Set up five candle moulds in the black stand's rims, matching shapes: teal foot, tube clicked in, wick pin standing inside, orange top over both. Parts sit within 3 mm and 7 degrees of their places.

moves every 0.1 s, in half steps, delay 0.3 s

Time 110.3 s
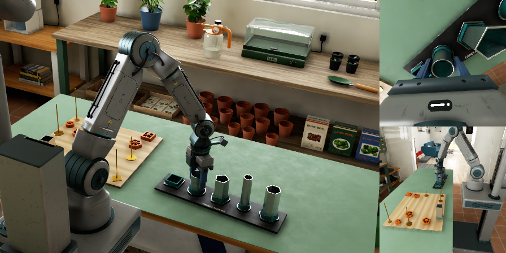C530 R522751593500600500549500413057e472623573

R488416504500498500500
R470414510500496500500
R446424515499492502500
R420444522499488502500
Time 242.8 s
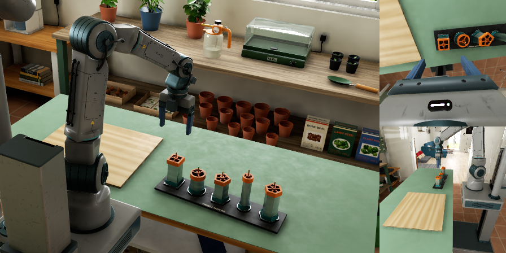C530 R500703601499600500590501456090e445606544

done
